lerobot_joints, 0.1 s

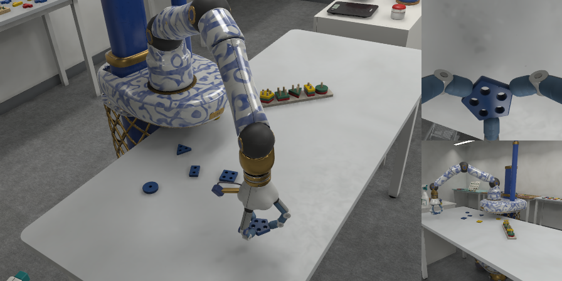R joints 12 60 -10 72 12 49 -128, 609 -179 52, 1 0 -100, -22 98 0, 43, tips 0 -30 132, 26 14 132, -26 15 133. Torso joints 537. Base. Camera 1133 -716 833, -64 51 -57, 66 75 -7
{"j1.pos": 12.1, "j2.pos": 59.6, "j3.pos": -10.5, "j4.pos": 71.9, "j5.pos": 12.2, "j6.pos": 49.1, "j7.pos": -128.0, "grip.pos": 31, "thumb_x.pos": 0.0, "thumb_y.pos": -30.0, "thumb_z.pos": 132.1, "index_x.pos": 25.5, "index_y.pos": 14.0, "index_z.pos": 132.4, "middle_x.pos": -26.2, "middle_y.pos": 14.9, "middle_z.pos": 132.6, "t1.pos": 537.1, "forward.pos": 0.0, "left.pos": 0.0, "turn_left.pos": 0.0}

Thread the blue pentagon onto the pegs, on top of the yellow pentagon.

{"j1.pos": 6.6, "j2.pos": 53.2, "j3.pos": -12.7, "j4.pos": 84.5, "j5.pos": 14.9, "j6.pos": 44.2, "j7.pos": -124.2, "grip.pos": 20, "thumb_x.pos": 0.0, "thumb_y.pos": -22.3, "thumb_z.pos": 128.8, "index_x.pos": 17.3, "index_y.pos": 9.3, "index_z.pos": 128.5, "middle_x.pos": -16.5, "middle_y.pos": 9.3, "middle_z.pos": 128.2, "t1.pos": 537.5, "forward.pos": -0.1, "left.pos": 0.0, "turn_left.pos": 0.0}
